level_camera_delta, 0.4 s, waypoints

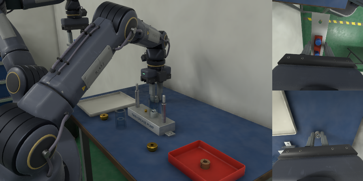R 67 350 918, -1 100 0, 84 0 54, 21. L -269 171 1135, 0 100 0, -84 0 -54, 43. Base. Camera 367, -1 33 94, 100 3 0

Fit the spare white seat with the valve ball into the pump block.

R492435470500500500496 L500499500500500500482
